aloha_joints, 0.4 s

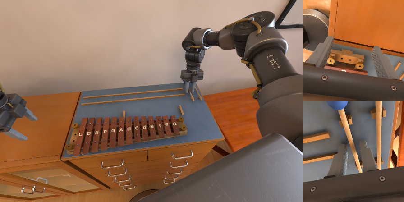R joints 99 38 -129 66 -73 30 -49, 543 -447 977, -24 6 -97, -26 -96 0, 24. L joints 117 37 -120 107 -71 16 51, 515 293 1097, 0 0 -100, 96 -27 0, 70. Torso joints 830. Base. Camera 122 -31 1522, 60 -25 -76, -39 -92 0
[2.035, 0.642, -2.102, 1.862, -1.240, 0.283, 0.898, 0.63, 1.730, 0.663, -2.260, 1.148, -1.268, 0.515, -0.857, 0.22, 0.830, 0.000, 0.000, 0.000]

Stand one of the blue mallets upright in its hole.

[2.035, 0.642, -2.102, 1.861, -1.240, 0.283, 0.898, 0.63, 1.727, 0.664, -2.259, 1.148, -1.266, 0.514, -0.857, 0.03, 0.830, 0.000, 0.000, 0.000]
